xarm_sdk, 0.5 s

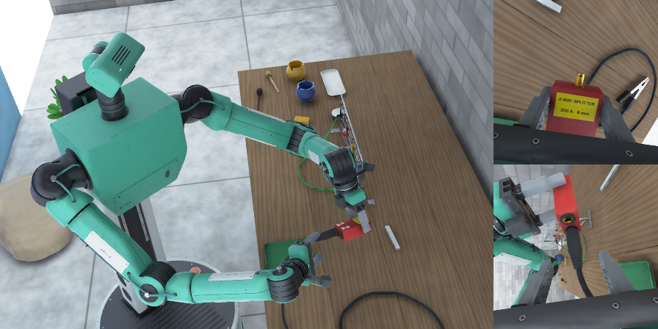R 623 234 182, -31 91 -29, 34 -18 -92, 60. L 647 389 172, 42 -1 -91, 87 -29 40, 60. Camera 1469 -599 1562, -60 45 -66, 66 75 -10
right.set_servo_cartesian([622.6, 233.7, 182.2, -107.4, -14.3, 23.3])
right.set_gripper_position(464)
left.set_servo_cartesian([647.3, 389.5, 172.5, 156.1, -6.5, 74.6])
left.set_gripper_position(462)

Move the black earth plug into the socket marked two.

right.set_servo_cartesian([619.6, 240.1, 180.3, -107.6, -14.5, 23.1])
left.set_servo_cartesian([647.2, 388.6, 173.7, 156.0, -6.0, 74.7])
left.set_gripper_position(385)
